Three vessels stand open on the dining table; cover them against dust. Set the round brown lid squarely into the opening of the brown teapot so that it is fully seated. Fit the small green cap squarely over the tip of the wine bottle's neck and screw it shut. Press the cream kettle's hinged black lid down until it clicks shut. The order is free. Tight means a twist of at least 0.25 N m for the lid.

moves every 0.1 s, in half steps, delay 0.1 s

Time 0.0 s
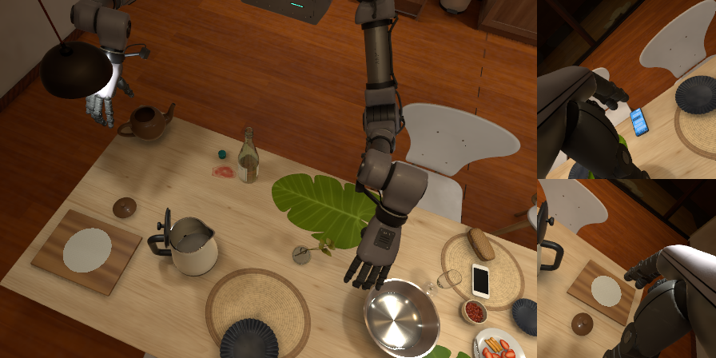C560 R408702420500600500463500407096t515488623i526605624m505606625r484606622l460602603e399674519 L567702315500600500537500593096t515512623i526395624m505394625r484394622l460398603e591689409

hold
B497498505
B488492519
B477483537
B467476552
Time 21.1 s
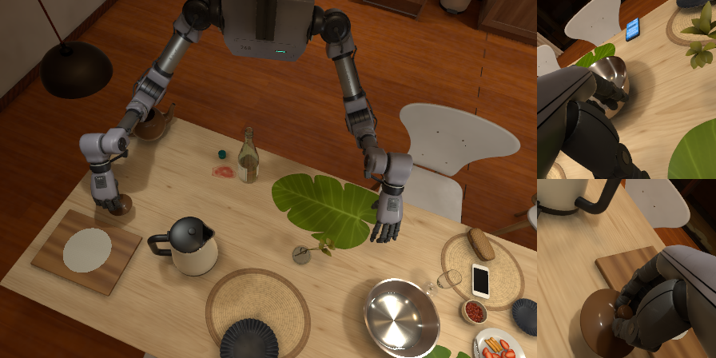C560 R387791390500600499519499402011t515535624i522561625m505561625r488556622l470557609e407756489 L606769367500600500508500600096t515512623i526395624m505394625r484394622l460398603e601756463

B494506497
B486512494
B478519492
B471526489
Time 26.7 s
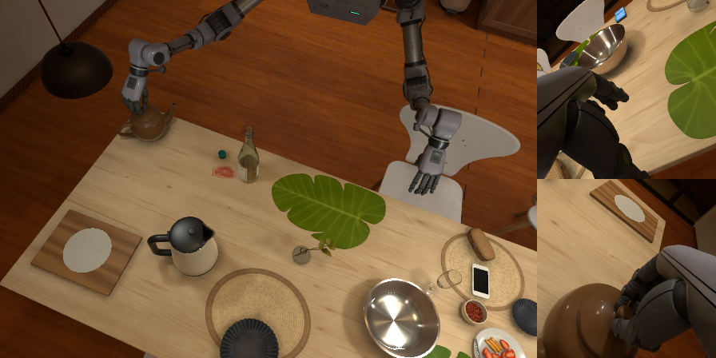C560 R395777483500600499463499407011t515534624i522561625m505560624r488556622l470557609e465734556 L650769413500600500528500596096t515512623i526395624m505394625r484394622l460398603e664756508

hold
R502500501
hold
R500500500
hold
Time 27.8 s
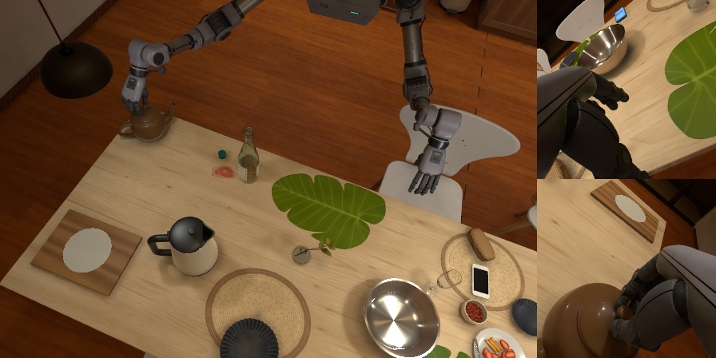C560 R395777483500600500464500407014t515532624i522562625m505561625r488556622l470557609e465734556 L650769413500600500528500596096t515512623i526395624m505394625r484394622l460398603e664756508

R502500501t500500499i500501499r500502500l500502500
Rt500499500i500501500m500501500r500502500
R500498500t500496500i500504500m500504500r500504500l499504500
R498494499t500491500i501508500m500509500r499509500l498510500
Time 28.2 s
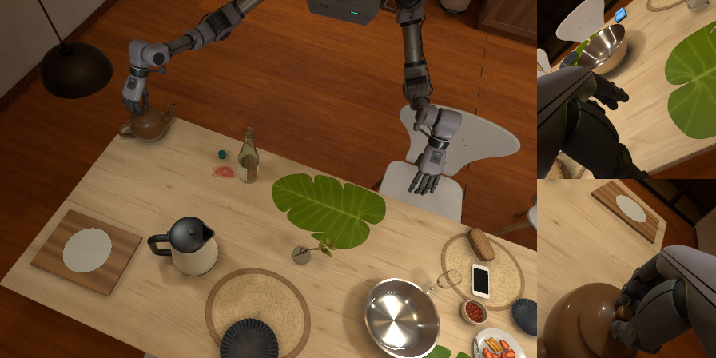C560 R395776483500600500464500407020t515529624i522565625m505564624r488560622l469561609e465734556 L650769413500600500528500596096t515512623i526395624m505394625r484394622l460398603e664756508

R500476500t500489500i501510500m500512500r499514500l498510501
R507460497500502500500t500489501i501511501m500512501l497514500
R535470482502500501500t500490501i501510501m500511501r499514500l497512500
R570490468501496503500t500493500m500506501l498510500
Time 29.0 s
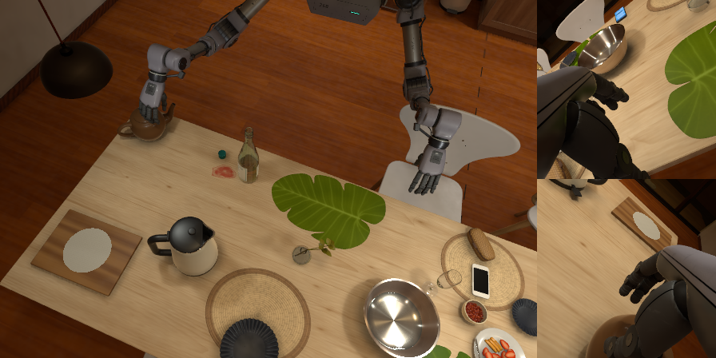C560 R419776473497600500470499405051t515514624i523580626m505580625r486580622l465581610e474747558 L650769413500600500528500596096t515512623i526395624m505394625r484394622l460398603e664756508

R603538468500482500500
R605538469501480498500
R606534470501478498500
R605530469501476498500
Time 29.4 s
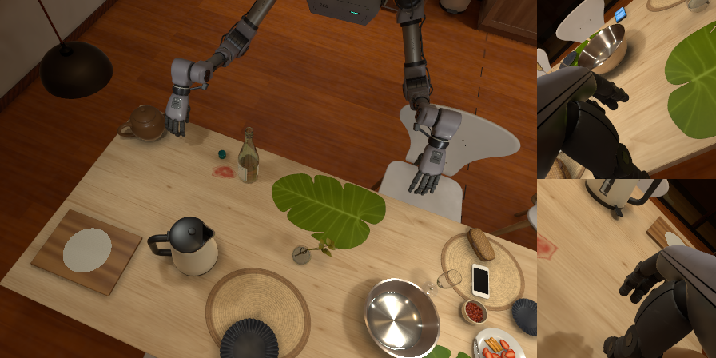C560 R442784466497600500484500401052t515514624i523580626m505580625r486580622l465581610e486756557 L650769413500600500528500596096t515512623i526395624m505394625r484394622l460398603e664756508

R606530468501474498500
R601528467500474496500
R590528470500476496500
R577528473501478498500
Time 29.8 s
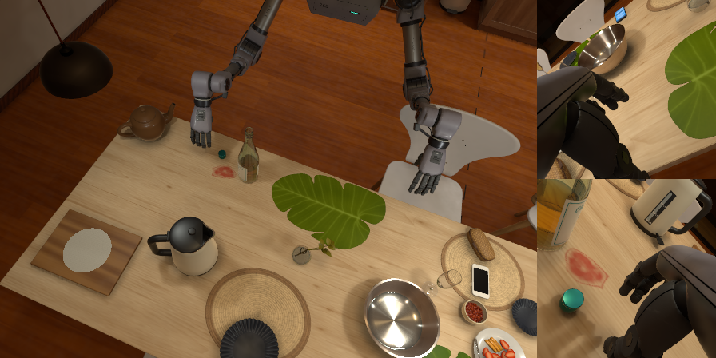C560 R464790459499600500503500400052t515514624i523580626m505580625r486580622l465581610e499761551 L650769413500600500528500596096t515512623i526395624m505394625r484394622l460398603e664756508

R555528480501482498500
R536526485499486497500
R514516492499492497500
R504506498
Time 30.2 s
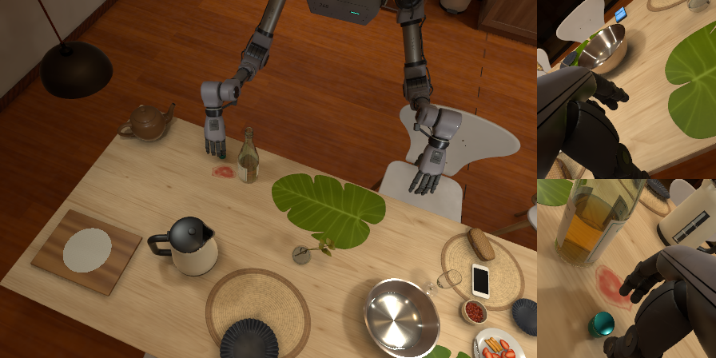C560 R473795456500600501514500401052t515514624i523580626m505580625r486580622l465581610e504762549 L650769413500600500528500596096t515512623i526395624m505394625r484394622l460398603e664756508

hold
hold
R499518502t500503500i500498500m500498500r500498500l500499500
R499534502499500502500t500502500i500499500m500499500r500496500l501496500
R502540501t500509499i500496499m500498499
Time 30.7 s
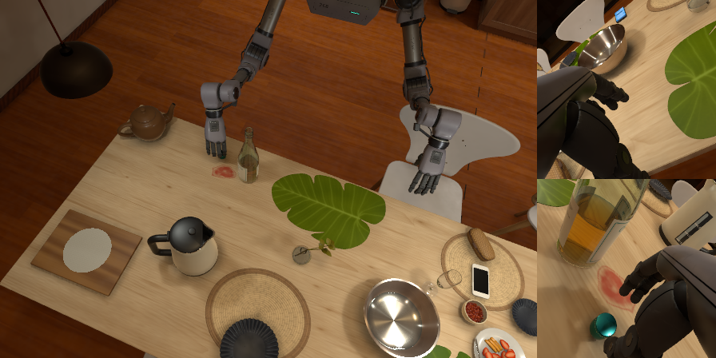C560 R472798456500600500514500401049t515515624i523579626m505579625r486579622l465580610e504762549 L650769413500600500528500596096t515512623i526395624m505394625r484394622l460398603e664756508

R502540501t500501500i500498499m500499500r500499500l500501500
R500536500t500502500i500498500r500499500l500499500
R498530499t501509499i500494500m500497500
R500518500t500499500i500499500m500499500l500500499
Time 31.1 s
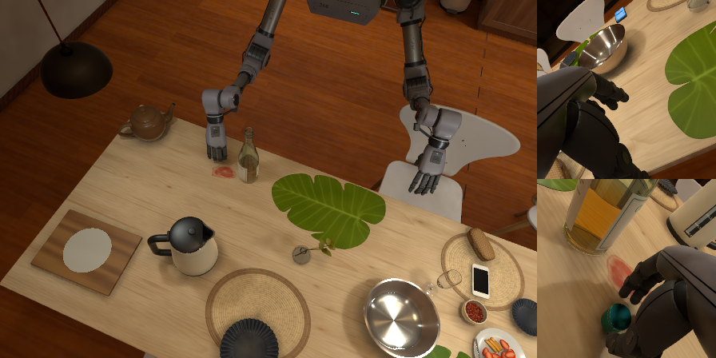C560 R472806456500600500514500401043t515519624i523577625m505578625r487576622l465578610e505763550 L650769413500600500528500596096t515512623i526395624m505394625r484394622l460398603e664756508

Rm500498500l500499500
R500500500
hold
Rt500501500i500499500m500499500r500498500l500499500 L496500500
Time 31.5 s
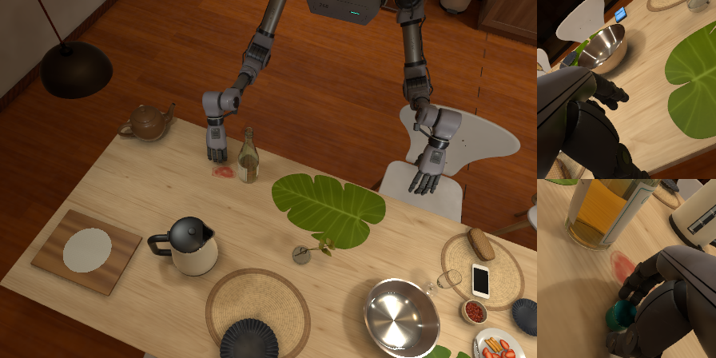C560 R473808456500600500514500401043t515518624i523576625m505576625r487576622l466577610e506763550 L650769413500600500528500596096t515512623i526395624m505394625r484394622l460398603e664756508

R500500500500498500500t500505500i500495500m500496500r501494500l501496500 L477498502501500506500
Rt500508500i499492500m500492500r501491500l502492500 L452498505504500512500
R497500501t500510500i499490500m500490500r501490500l502490500 L422498507506502520500
Rt500510500i499490500m500489500r501494500l502490500 L402496509507502526500
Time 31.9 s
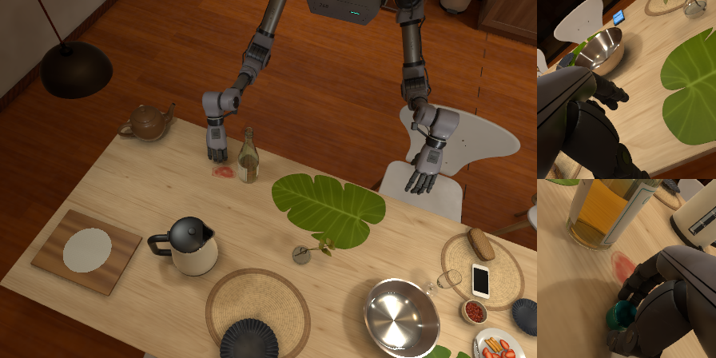C560 R473808456500600500515500401031t515524624i522570625m505570625r487569622l467570610e505763550 L642769414494600502528500596096t515512623i526395624m505394625r484394622l460398603e659758507

R498500499t500504499i500499499m500500499l501497500 L392496510508502529500
R498502499t502519494i499493497m500498498 L389498510510502530500
Rt504532487i499486495m500495497 L388498512510502533500
R500496500t504533486i499482494m500491496 L388498512510502533500
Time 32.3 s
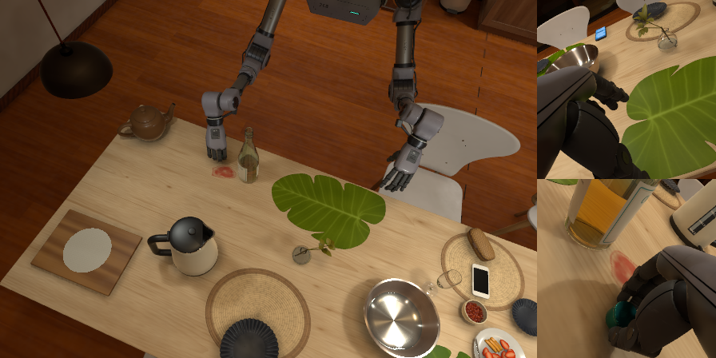C560 R472808456500600500515500401026t515528624i522568625m505569625r488564622l468565610e505763550 L618768416472596509529500596096t515512623i526395624m505394625r484394622l460398603e645760507

R500476500t504532487i498479493m500487496l500499500 L388500512510502533500
R499450502499500497500m500486495r500498500l501497500 L385502513511500535500
R493418503498492485500i498478493 L386502511511500535500
R488396504498482470500 L384502511511500535500
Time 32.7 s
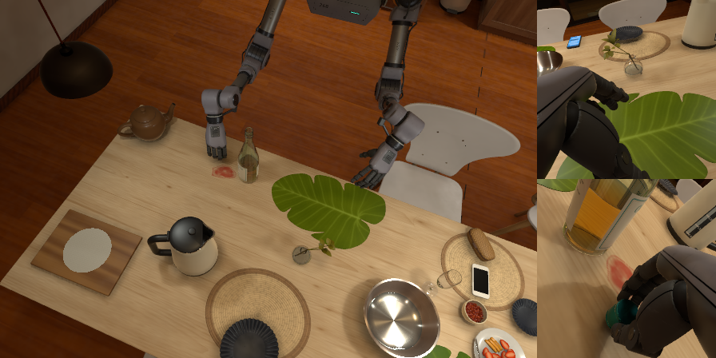C560 R472800456502600500516499401024t514529623i522568625m505569625r488563622l468564610e502761550 L592768419450585517530499595096t515512623i526395624m505394625r484394622l460398603e632761508

R480386502496472465500 L386502511511500535500
R480380494494464465500 L386502511511500535500
R486382484493460470500 L388500512511500535500
R494380472489456476500 L387500514511500538500
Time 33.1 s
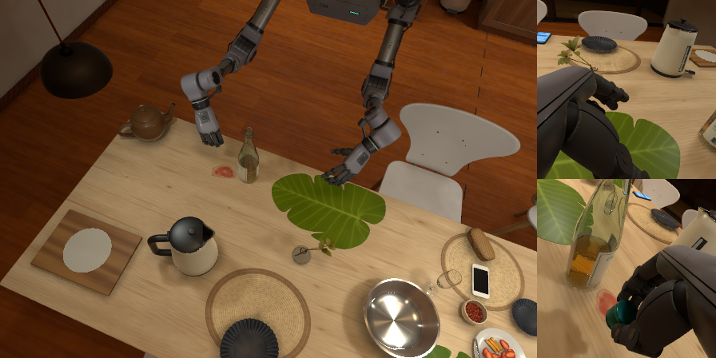C560 R470776456525597499536490407024t513529623i522568625m505569625r488562622l469563610e486747543 L567768422430567523531499595096t515512623i526395624m505394625r484394622l460398603e620760511

R506380464487454487500t507532487 L385500513511500538500
R521388459486454496500 L388500512510500537500
R542392456485454505500 L386500511511498538500
R555400454484454514500 L388502512511498538500
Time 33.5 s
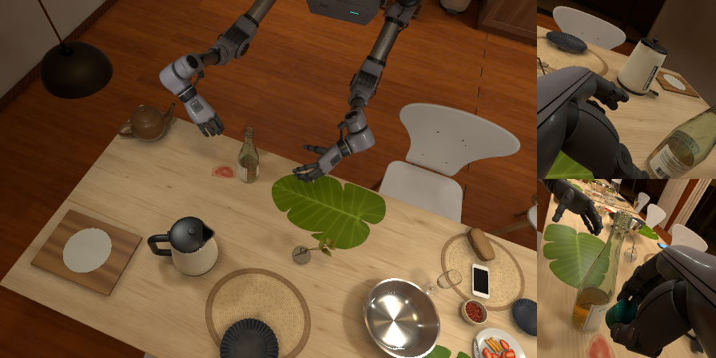C560 R473751448533595500564478426024t515529624i522568625m505569625r488562622l469563610e485724526 L541766425414543529532500595096t515512623i526395624m505394625r484394622l460398603e609758514

R571410455487454520500 L397502513511498535500
R582422457489456524500 L411502510508498531500
R586438462492460528500 L430506510507498526500
R578460471495466527500 L454508506506498520500
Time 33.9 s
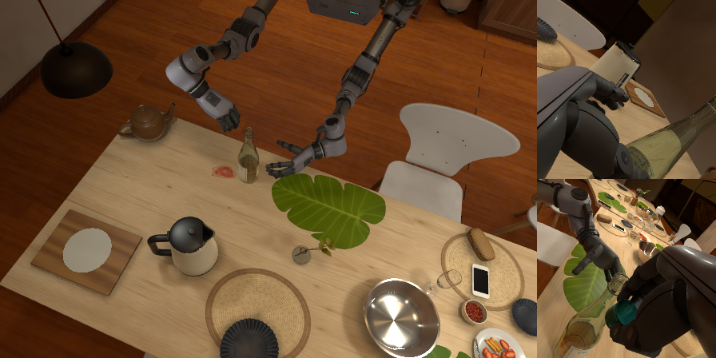C560 R488733438517598500587484454024t515529624i522568625m505569625r488562622l469563610e497706513 L519766428406517531531500595096t515512623i526395624m505394625r484394622l460398603e601753513

R567486481498470525500 L475508506
R545508488499476521500 L493504500
R523510493500486512500 L500502500
hold
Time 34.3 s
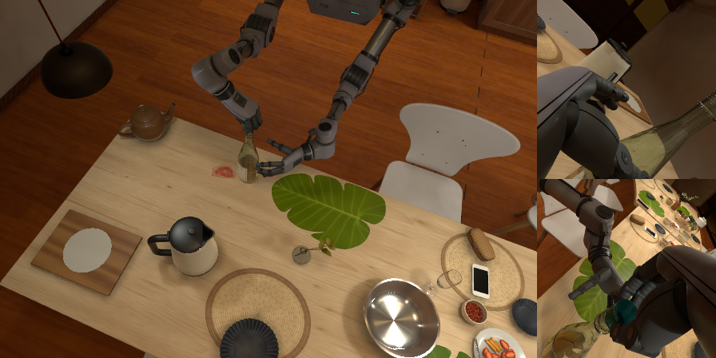C560 R499731434500600500596500473024t515529624i522568625m505569625r488562622l469563610e507699508 L514766429405510530530500595096t515512623i526395624m505394625r484394622l460398603e600752512

hold
hold
L485510505t500499501i500501501m500502500r500502500l500501501
R502500501 L466518512t500495501i500505501m500505500r500505500l501504502
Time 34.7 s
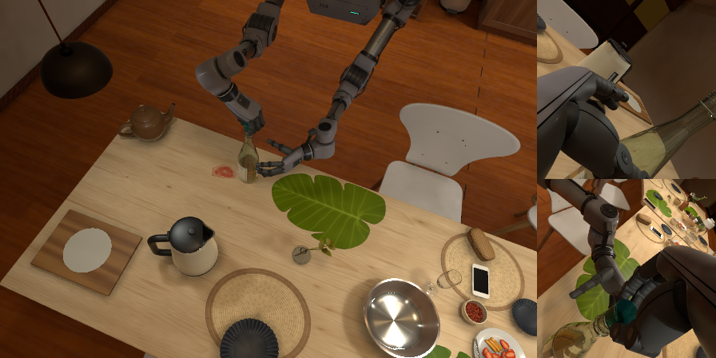C560 R499731434500600500596500473024t515529624i522568625m505569625r488562622l469563610e507698508 L514767429405510530530500595096t515512623i526395624m505394625r484394622l460398603e600751512

L453524515t500492501i499508501m500508500r501508500l501506503
L447526516t500490501i499508500m500510500r501510500l501507503
L456524513t500490500i500505498m500511500r501510500l501506503
L466518509500500500500t500490500i500503498m500511500r501510500l501506502
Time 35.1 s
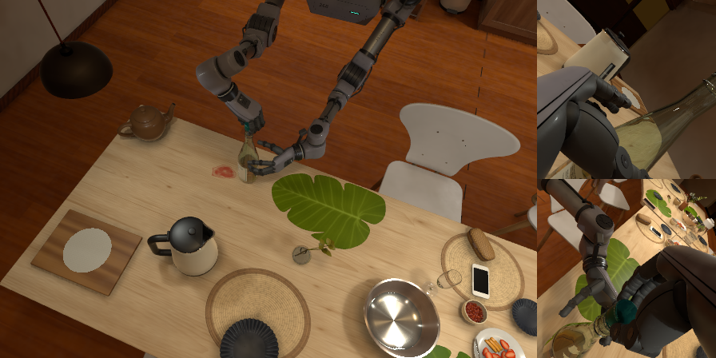C560 R499731434500600500596500473024t515529624i522568625m505569625r488562622l469563610e507699508 L504772433405510530531500595082t515502625i525406627m505404625r485404622l462405607e596746509

L482510505t500490500i500504499m500511500r501510500l502507502
L493504503t500489500i499507500m500510500r500501500l502508502
Lt500489500i499510500m500510500r500499500l502509501
L498502503t500501500i499511500m500499500l502510500
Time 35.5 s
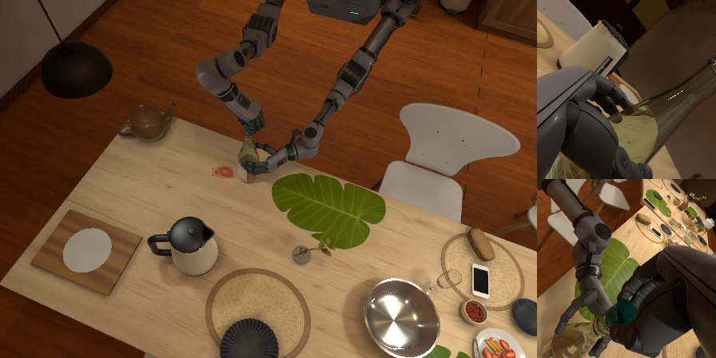C560 R500731434500600500596500473024t515529624i522568625m505569625r488562622l469563610e507699508 L501774433405510530530500595062t515492625i524415625m505415626r485409622l464415609e595743507

Li499511500l500499500
Lt499500500i500503500m500501500l500501500
L498502503t500483499i500503499m500505499r500502500
Lt501468495i499511498m500509498r500504500
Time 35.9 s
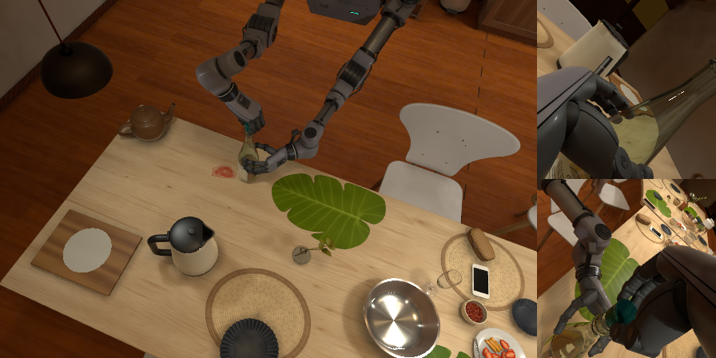C560 R499731434500600500596500473024t515529624i522568625m505569625r488562622l469563610e507699508 L500774433405510530530500595061t515494625i523421626m505416626r485409622l464416609e595743507

L497502501t502459491i499518497m500512498r500505500l500504501
Lr500506500l501505501
L500504500t502460491i498520497m500514498
L502504501i498520496
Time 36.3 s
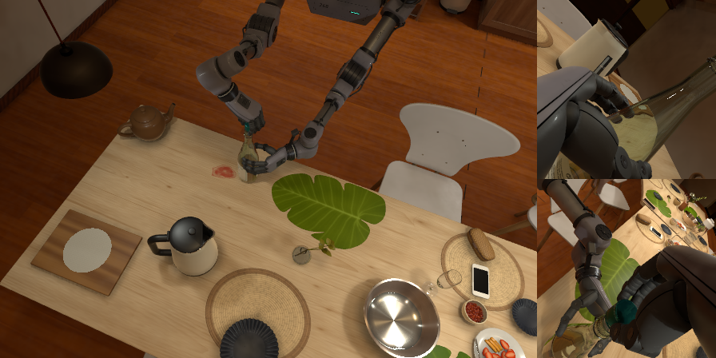C560 R499731434500600500596500473024t515529624i522568625m505569625r488562622l469563610e507699508 L500774433405510530531500595057t516490624i523421625m505416625r485411622l464416609e595742506

L503504502t502460490
L503504502t502459490
hold
hold
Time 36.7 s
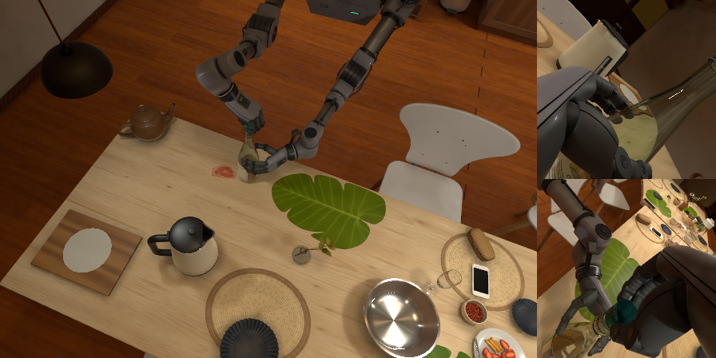C560 R499731434500600500596500473024t515529624i522568625m505569625r488562622l469563610e507699508 L500774433405510530531501595057t516491625i523421625m505417625r486412622l464416609e595743507

R500502500
R501506503
R502510504
R501512503
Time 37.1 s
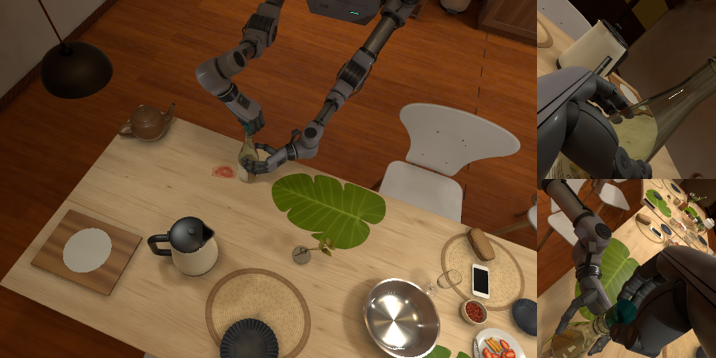C560 R499731434500600500596500473024t515529624i522568625m505569625r488562622l469563610e507701508 L500774433405510530531501595057t516491625i523421625m505417625r486412622l464416609e595743507

R502510501
R500512500
R502512501
R500512500
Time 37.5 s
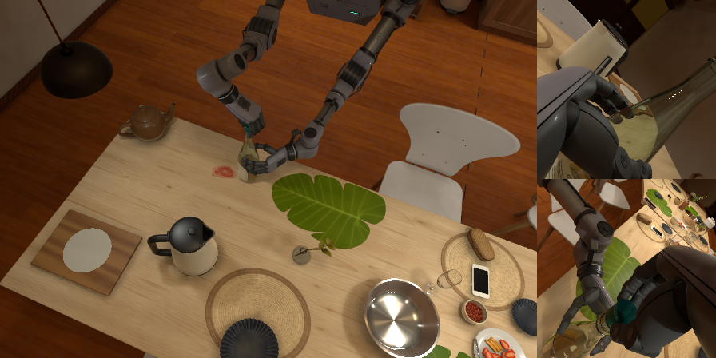C560 R499734434500600500596500473024t515529624i522568625m505569625r488562622l469563610e507702509 L500774433405510530531501595057t516491625i523421625m505417625r486412622l464416609e595743507

R502514501
R502514501t504531487
R500512500
R500510500
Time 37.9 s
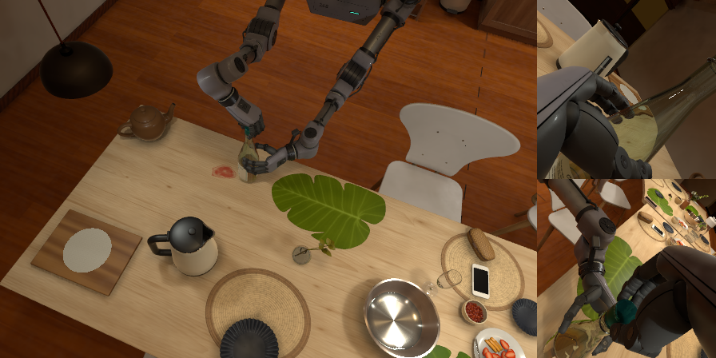C560 R500737434500600500596500473024t515529624i522568625m505568625r488562622l469563610e507704509 L500774433405510530531501595057t516491625i523421625m505417625r486412622l464416609e595743507

R500510500
R502512501
R502512501
R501512503
